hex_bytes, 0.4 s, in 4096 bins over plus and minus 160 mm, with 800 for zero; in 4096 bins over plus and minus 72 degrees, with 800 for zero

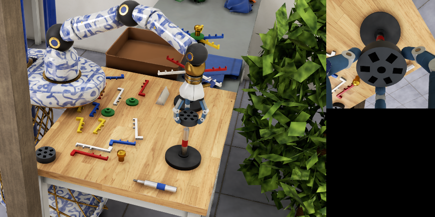R 160 933 1383, -1 100 -1, 7 -1 -100, 69, tips 0 -41 147, 37 22 147, -38 21 148. Base. Camera 1132, 4 55 84, 100 -7 0

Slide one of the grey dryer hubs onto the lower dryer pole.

7FB7F48F28008008009DA800800800800800800800800800800800800
